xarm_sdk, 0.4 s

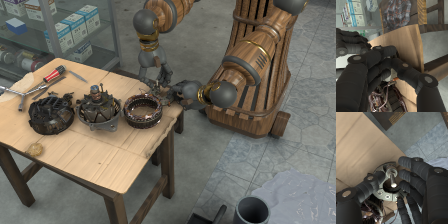R 497 -199 544, -8 6 -99, -80 59 10, 21, tips 0 -20 144, 23 19 147, 0 19 147, -23 19 147. L 514 -110 526, -29 -79 -54, 20 50 -84, 0, tips 0 7 144, 23 -3 145, 0 -7 147, -23 -8 147. Camera 1271 288 1242, -64 -37 -68, -48 88 -2
right.set_servo_cartesian([497.2, -199.4, 543.8, 174.2, 0.0, -126.2])
right.set_gripper_position(141)
right.move_thumb(0.0, -20.0, 144.4)
right.move_index(23.0, 19.0, 146.7)
right.move_middle(0.0, 18.7, 146.7)
right.move_ring(-23.0, 18.7, 146.7)
left.set_servo_cartesian([513.5, -110.3, 525.8, -123.0, 0.7, 159.0])
left.set_gripper_position(0)
left.move_thumb(0.0, 7.0, 144.2)
left.move_index(23.0, -2.7, 145.2)
left.move_middle(0.0, -6.9, 147.0)
left.move_ring(-23.0, -7.5, 147.0)

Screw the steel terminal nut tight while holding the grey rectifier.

right.set_servo_cartesian([501.1, -197.9, 541.5, 174.2, 0.0, -126.3])
right.move_thumb(0.0, -20.1, 144.4)
right.move_index(23.0, 19.1, 146.7)
right.move_middle(0.0, 18.5, 146.8)
right.move_ring(-23.0, 18.4, 146.7)
left.set_servo_cartesian([512.5, -111.4, 524.4, -123.0, 0.5, 159.0])
left.move_thumb(0.0, 3.9, 142.6)
left.move_index(23.0, -2.9, 145.2)
left.move_middle(0.0, -2.2, 145.0)
left.move_ring(-23.0, -3.0, 145.6)
